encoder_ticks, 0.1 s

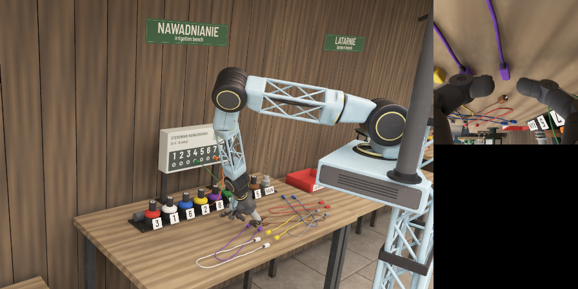R joints -31 80 -31 110 37 4 -12, 576 -126 30, 1 -50 -87, 100 -6 5, 25, tips 0 -26 158, 30 124 158, 0 23 160, -30 124 157. Torso joints 776. Camera -219 1374 868, 53 -80 -28, -82 -57 8
1700,2955,1698,3304,2472,2090,1911,25,0,-26,158,30,124,158,0,23,160,-30,124,157,776

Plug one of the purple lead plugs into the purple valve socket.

1701,2959,1699,3301,2473,2090,1913,25,0,-26,158,30,125,157,0,23,160,-30,125,157,776
